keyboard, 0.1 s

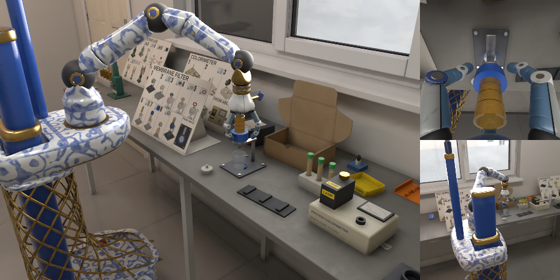R 92 550 1200, -1 100 0, 15 0 -99, 69, tips 0 -42 146, 37 22 147, -36 21 146. Base. Camera 689, -1 43 90, 100 3 0

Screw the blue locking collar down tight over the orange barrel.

> q12
